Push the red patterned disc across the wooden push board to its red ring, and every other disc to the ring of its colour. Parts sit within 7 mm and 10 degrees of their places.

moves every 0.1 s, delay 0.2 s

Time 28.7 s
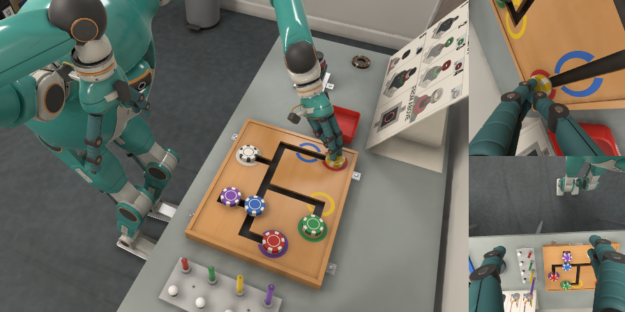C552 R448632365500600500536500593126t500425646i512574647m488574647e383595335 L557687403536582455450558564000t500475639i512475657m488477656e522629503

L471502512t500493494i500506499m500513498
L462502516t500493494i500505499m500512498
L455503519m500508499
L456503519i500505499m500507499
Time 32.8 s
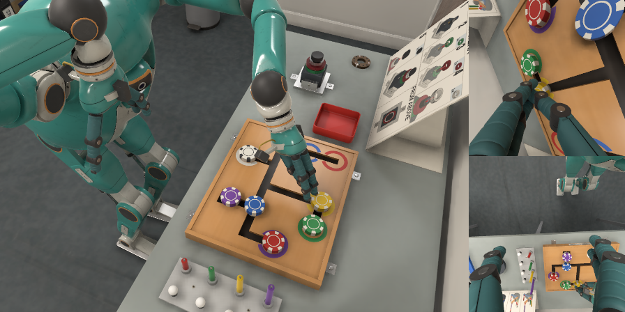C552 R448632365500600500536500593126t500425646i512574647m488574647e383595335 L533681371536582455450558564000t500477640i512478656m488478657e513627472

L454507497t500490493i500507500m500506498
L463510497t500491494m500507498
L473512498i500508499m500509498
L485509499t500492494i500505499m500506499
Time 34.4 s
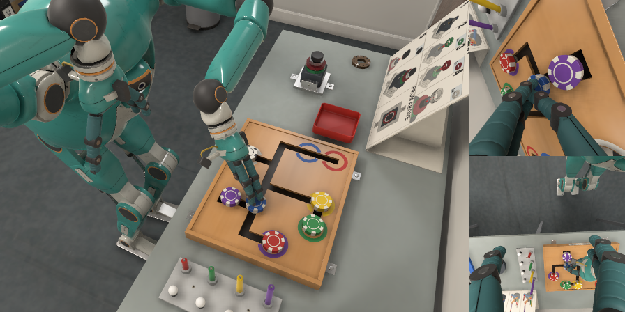C552 R448632365500600500536500593126t500425646i512574647m488574647e383595335 L509687373536581454450558564000t500476639i512477657m488478657e513628471

L510504524t500490493i500508498m500507499e509495521
L508504518t500490492i500508498
L507504509t500491492m500506500
L510503502t500493492
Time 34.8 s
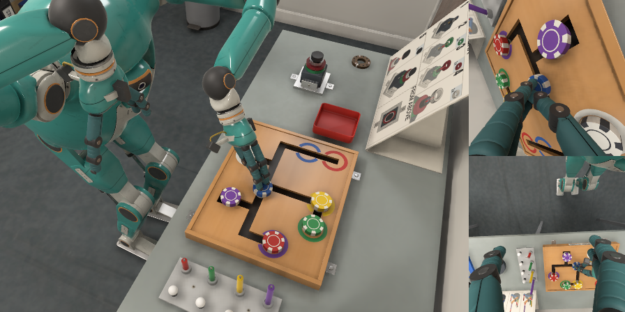C552 R448632365500600500536500593126t500425646i512574647m488574647e383595335 L513687383536581454450558564000t500475639i512476657m488478656e516626480

L516503496t500491492i500512497m500507499
L522503491t500493494i500509499
L525503489m500510498
L526504489t500488490m500506499
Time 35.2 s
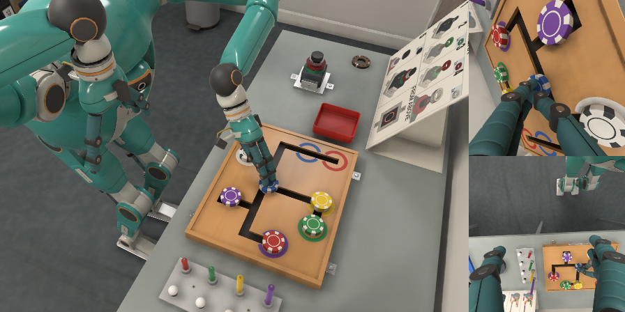C552 R448632365500600500536500593126t500425646i512574647m488574647e383595335 L518687383536581454450558564000t500476639i512477656m488478656e517626481

L523504491t500491492m500506499
L517504493
L510503496i500512498
Li500508499
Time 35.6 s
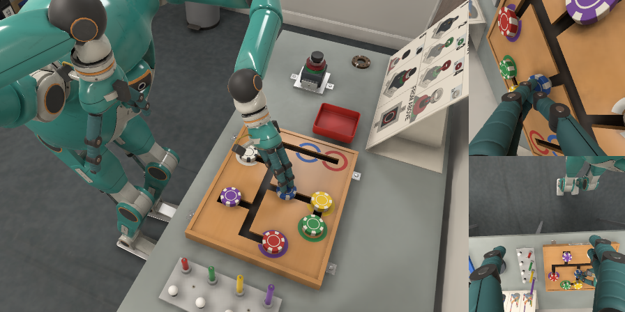C552 R448632365500600500536500593126t500425646i512574647m488574647e383595335 L529687379536581454450558564000t500475639i512476657m488478656e516628479

Lt500491493i500511498
L501504500i500508499m500506498
Li500511497
L501499500t500492494m500506499
L500491500t500493494i500508499
L498486496
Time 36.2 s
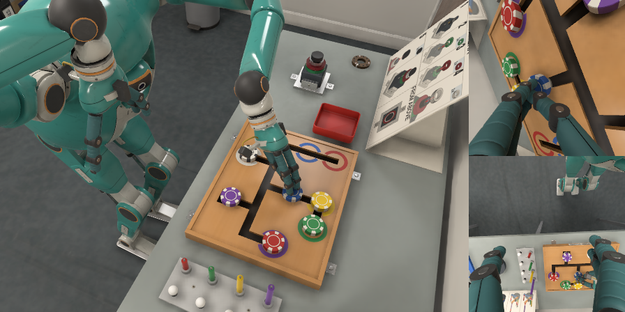C552 R448632365500600500536500593126t500425646i512574647m488574647e383595335 L530687378536581454450558564000t500475639i512477656m488478655e516628478

L495486489t500493493m500506500
L491490480
L489492472i500508500m500506500
L485495464i500512498
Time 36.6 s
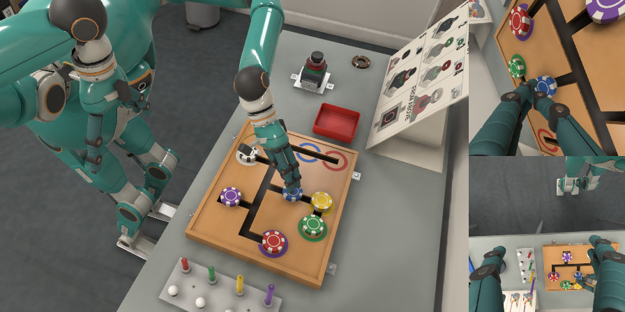C552 R448632365500600500536500593126t500425646i512574647m488574647e383595335 L528682375535582455449557564000t500476639i512477656m488478656e514626474

L483499459i500511498
L482503459i500508499m500508498
L484508463i500509499m500506499
L487510470t500491492i500506500
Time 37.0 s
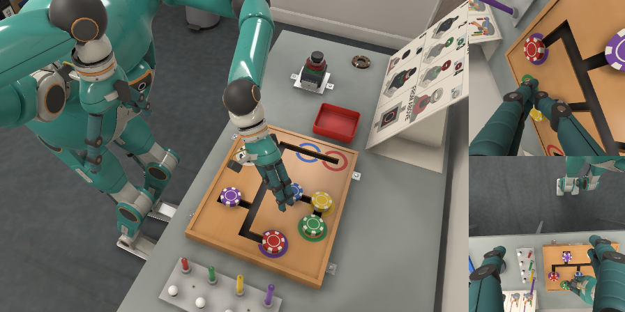C552 R448632365500600500536500593126t500425646i512574647m488574647e383595335 L522681359535582455449557565000t500477639i512479656m488479657e504627458

L491510479i500509499m500505500
L495508488i500508499
Li500507498
Lt500489491m500507499
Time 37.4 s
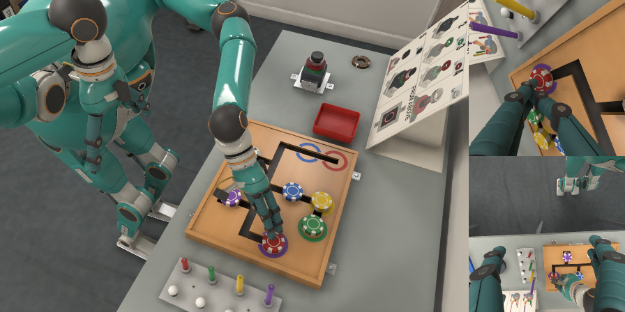C552 R448632365500600500536500593126t500425646i512574647m488574647e383595335 L517685347535582455449557565000t500477639i512477657m488479657e494631448

L500500500i500507498m500506499
Li500510498m500506498
L500504500t500491493i500506499
L500509500i500506500m500508498
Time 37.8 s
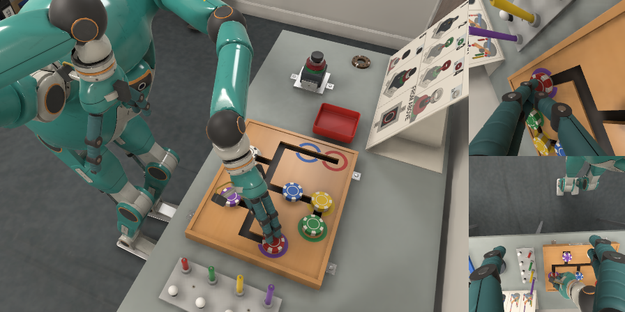C552 R448632365500600500536500593126t500425646i512574647m488574647e383595335 L517685347536582455450557564000t500476639i512478656m488479657e494631448

L497509501t500488490m500505498
L492505503t500490492m500505499
L485504506i500510499
L479504509i500511498
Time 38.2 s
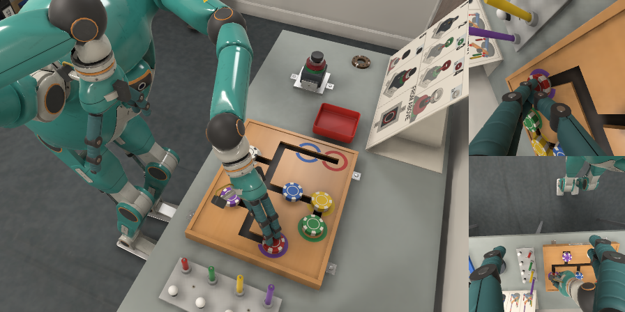C552 R448632365500600500536500593126t500425646i512574647m488574647e383595335 L516687347536581454450558564000t500475639i512475657m488478656e495632448

L475504511t500492493i500511498
L473503512
L476503510i500514497
L483504507i500511498
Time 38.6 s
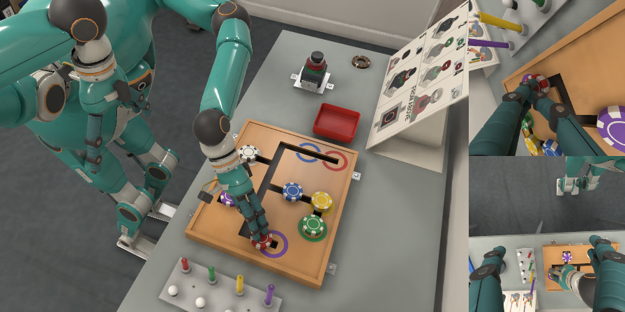C552 R448632365500600500536500593126t500425646i512574647m488574647e383595335 L507687351536581454450559564000t500475639i512476657m488477656e498629451

L492504508t500492494i500512497
L499503512i500514496m500507498
L506503520i500509498
L512503529i500508499m500507499
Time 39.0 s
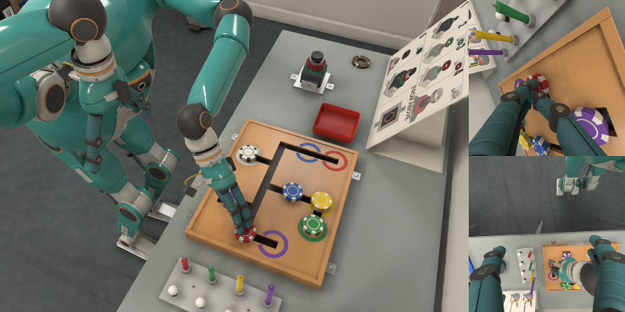C552 R448632365500600500536500593126t500425646i512574647m488574647e383595335 L501687354536581454450559564000t500475639i512477656m488477656e500628453

L517503538t500493493
L520503546
L521503549
L521503550i500508499
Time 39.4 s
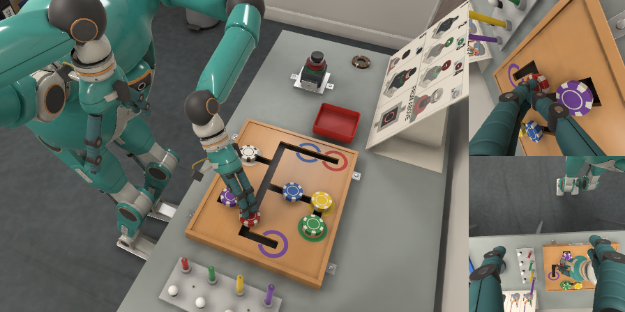C552 R448632365500600500536500593126t500425646i512574647m488574647e383595335 L506687367536581454450558564000t500474638i512476656m488477656e510625467

L521503550
L521503550t500492494
L521503551i500508498m500507498
L521503550
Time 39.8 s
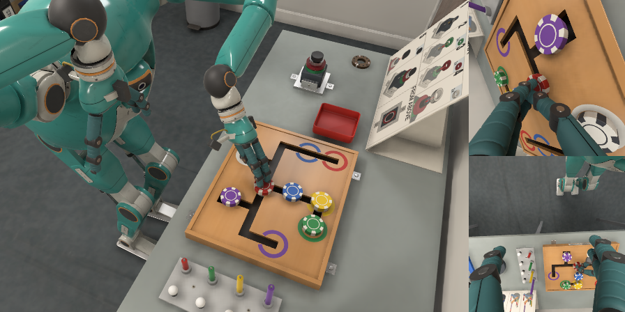C552 R448632365500600500536500593126t500425646i512574647m488574647e383595335 L515687388536581454450558564000t500475638i512476656m488478656e518624487

L519503546m500507499
L517503540t500493493i500508499
L513503532t500493493
L510503523i500508500
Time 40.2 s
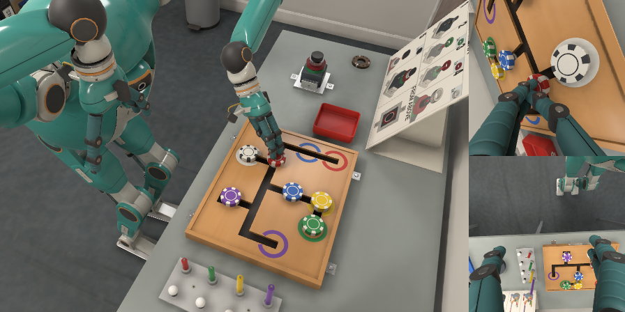C552 R448632365500600500536500593126t500425646i512574647m488574647e383595335 L523687408536581454450558564000t500474638i512476655m488477655e521623507

L510503512
L513503502t500492494e499496501
L520503494e500499496
L528503489t500492493e501503493
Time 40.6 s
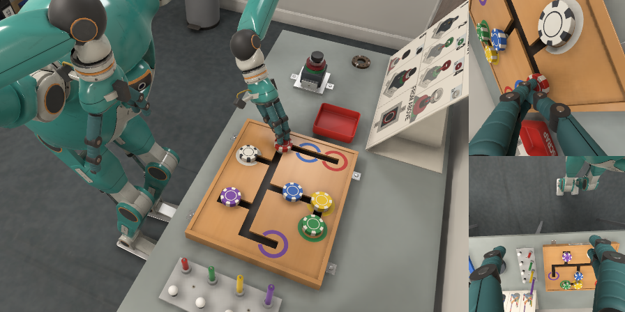C552 R448632365500600500536500593126t500425646i512574647m488574647e383595335 L527687416535581454450558564000t500475638i512476656m488478656e521622514

L537503485i500512497e501504488
L545503482i500508498
L545503481t500492492i500508498m500507500
L541503483i500507499m500506500
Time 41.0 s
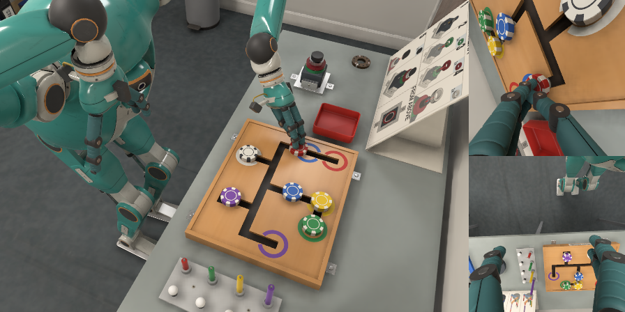C552 R448632365500600500536500593126t500425646i512574647m488574647e383595335 L540687411536582454450558564000t500475639i512477656m488478656e521623509

L531503487m500507500
L522503491m500508499
L513503495t500491493i500507500m500510498
Lm500514496
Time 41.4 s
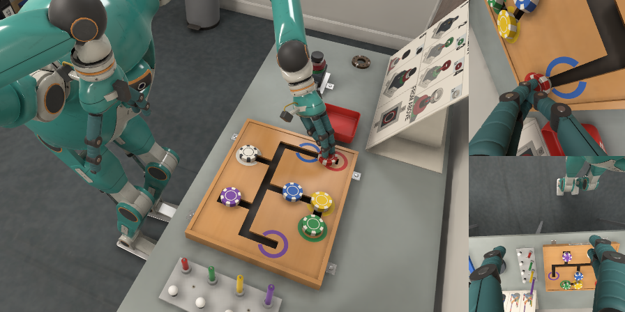C552 R448632365500600500536500593126t500425646i512574647m488574647e383595335 L557687404536582454450558564000t500476638i512478656m488478656e522626503

Lm500510498
L501504500m500506498
Lt500492494m500505499
Lt500491492i500511497
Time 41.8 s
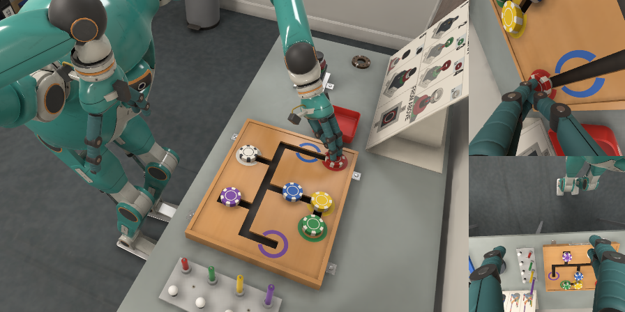C552 R448632365500600500536500593126t500425646i512574647m488574647e383595335 L558687403536581454450558564000t500475639i512477656m488479656e522626502

L500498500i500508498m500506500
L500491500i500511497
L496486497i500507499
L490486492
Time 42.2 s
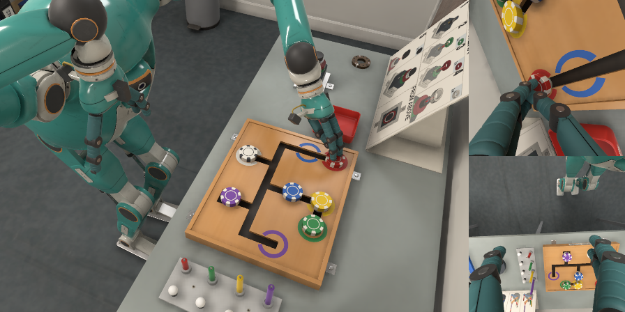C552 R448632365500600500536500593126t500425646i512574647m488574647e383595335 L558686403536582455450558564000t500475639i512478656m488478656e521626502

L481490484m500506499
L473492477t500491493m500506498
L467495472i500507500
L463499468m500506498
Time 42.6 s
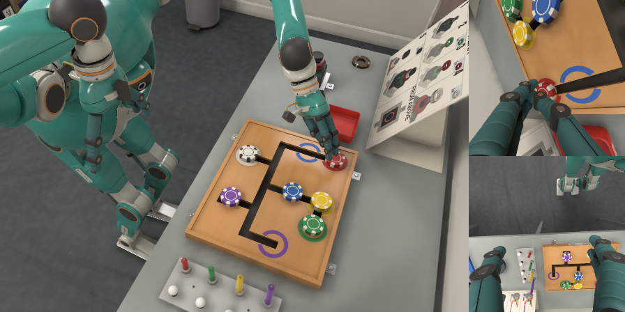C552 R448632365500600500536500593126t500425646i512574647m488574647e383595335 L551681397535582455450557564000t500475639i512477656m488478656e520623497

L462504468m500506499e491497467
L466507470i500511498e490498469
L472510476t500491492i500508498m500506500
L480511483t500492492i500511497
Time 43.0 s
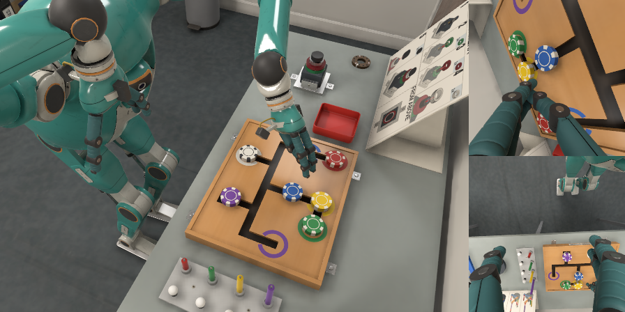C552 R448632365500600500536500593126t500425646i512574647m488574647e383595335 L535682383535582455450557564000t500475639i512476657m488479655e517621483

L489508490i500508498m500506500
L496504496i500507499
hold
Lt500491493m500506499
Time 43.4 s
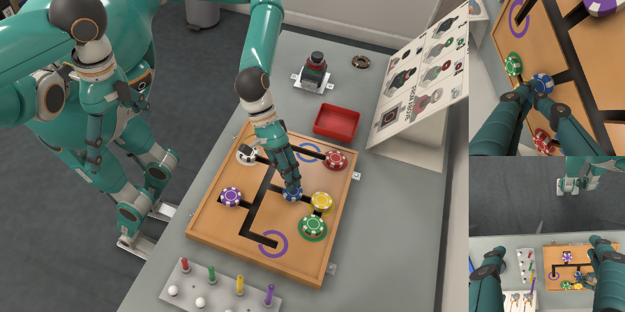C552 R448632365500600500536500593126t500425646i512574647m488574647e383595335 L529685378536582455450557564000t500476639i512478656m488478656e515623478

hold
L500503501i500507500m500506498
L500509501t500492494
L497510502t500493495
L492505503t500493494i500511498
L486504506t500493495i500510498
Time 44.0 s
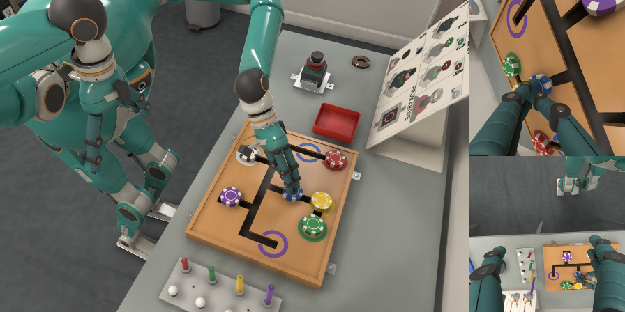C552 R448632365500600500536500593126t500425646i512574647m488574647e383595335 L529687378536582455450558564000t500475639i512476657m488479655e515624478

L479504509t500494495m500507500
L475504511i500511497
L473503512i500509498m500507500
L477503510
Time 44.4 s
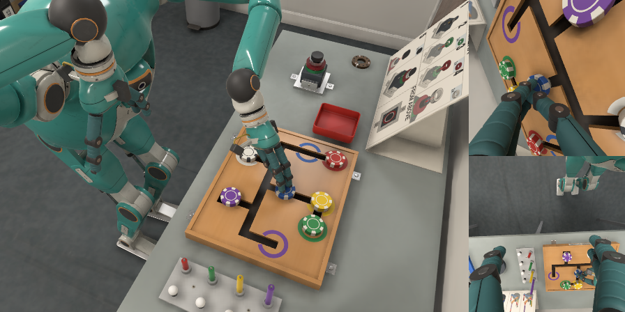C552 R448632365500600500536500593126t500425646i512574647m488574647e383595335 L522688381536581454450558564000t500475639i512476656m488477656e516623479

L483503507i500508499m500508499
L492503508m500508498
L500503512m500511497
L507504521m500508498
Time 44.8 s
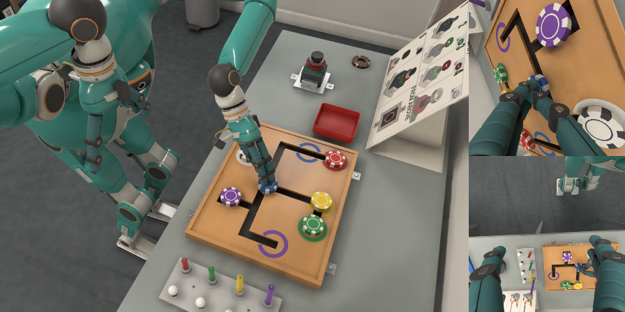C552 R448632365500600500536500593126t500425646i512574647m488574647e383595335 L514687384536581454450558564000t500475639i512476656m488476657e516622481

L512503530t500494496i500508500
L517503538t500494495
L520503545
L519503545i500509499m500507500e506494547
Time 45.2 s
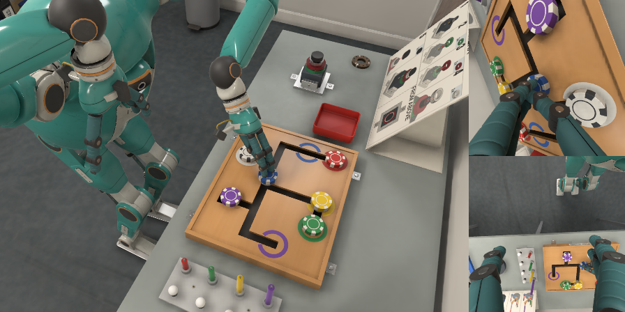C552 R448632365500600500536500593126t500425646i512574647m488574647e383595335 L517687394536581454450558564000t500475639i512476657m488478656e519621492

L518503541i500510498
L514503532
L510503523i500510497
L509503512i500511497
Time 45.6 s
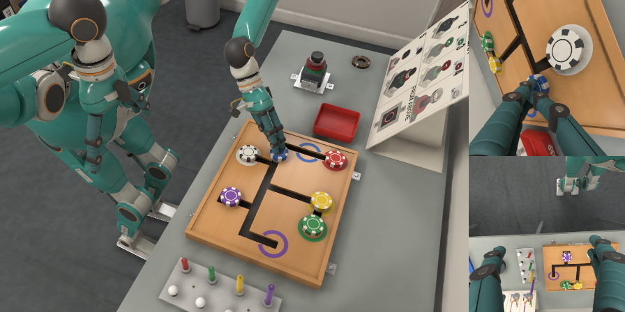C552 R448632365500600500536500593126t500425646i512574647m488574647e383595335 L524687412536581454450558564000t500475639i512476657m488477656e521619510

L510504503i500508499m500510497
L515504496t500493495m500507498
L521503492
L526503490
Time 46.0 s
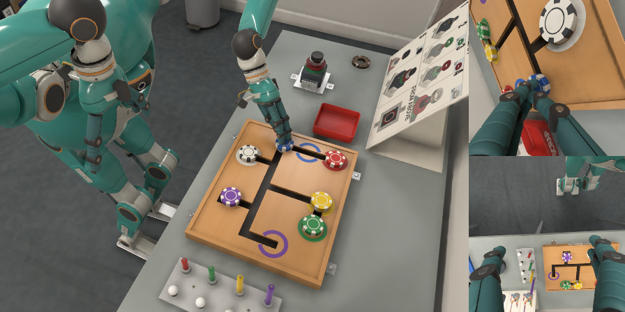C552 R448632365500600500536500593126t500425646i512574647m488574647e383595335 L529687415536581454450558564000t500475639i512477656m488478656e521619513

L527503489t500494495i500508499
L523503491m500507500
L517503493t500494494
L510503496m500507500
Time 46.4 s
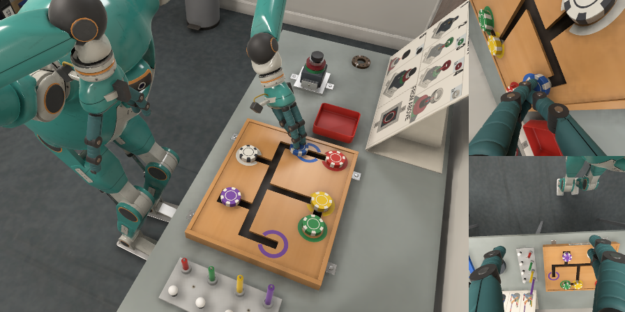C552 R448632365500600500536500593126t500425646i512574647m488574647e383595335 L539687411536582454450558564000t500474639i512476656m488478656e521621510

hold
hold
L501502500m500507499
L501496500m500509498
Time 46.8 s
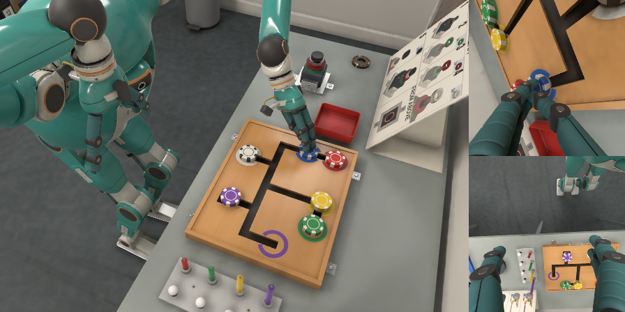C552 R448632365500600500536500593126t500425646i512574647m488574647e383595335 L542687410536581454450558564000t500476639i512477656m488478657e521621509

L499489499t500493495i500507500m500507498
L494487496i500507500m500506498
L486490491i500511499m500505499e498491491
L477492484t500493494i500509499e497491482
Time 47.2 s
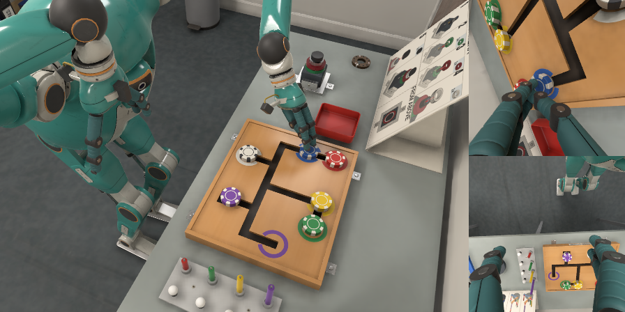C552 R448632365500600500536500593126t500425646i512574647m488574647e383595335 L541684409535582455450558564000t500476639i512477657m488479656e521619508

L469493478i500508499e496492474
L463494473m500506500
L459498471t500493495i500508498
L458499470m500506500
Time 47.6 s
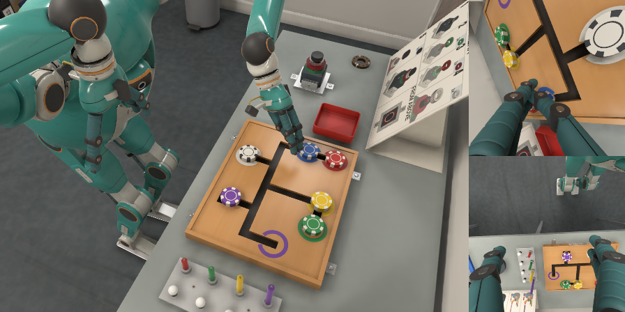C552 R448632365500600500536500593126t500425646i512574647m488574647e383594335 L529681400535582455449557564000t500476639i512477657m488479656e519616498

L458500470t500493494m500506500
L458503470i500510498
L458505470i500507499m500508499
L461507472m500507499
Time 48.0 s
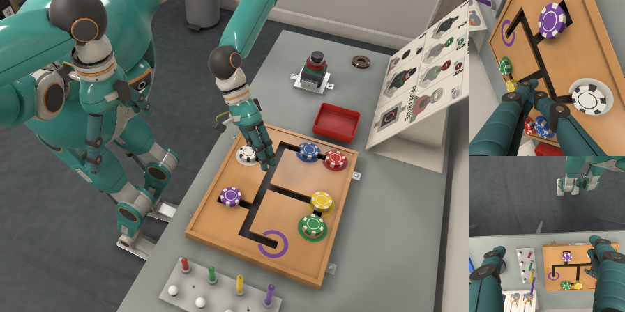C552 R448632365500600500536500593126t500425646i512574647m488574647e383594335 L508681385535582455449557565000t500476639i512478656m488478657e515616482

L466508476i500506500m500506499
L474509481t500492495
L483508487i500510499m500506498
L491505494i500509499m500507498
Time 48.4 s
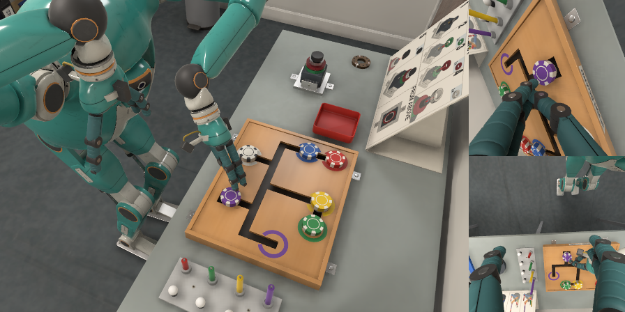C552 R448632365500600500536500593126t500425646i512574647m488574647e383594335 L496684376535582455449557565000t500476640i512477657m488478657e508618467

Li500508500m500506499
Lt500493494
Lt500491492i500508499
L500501500t500489490m500506500
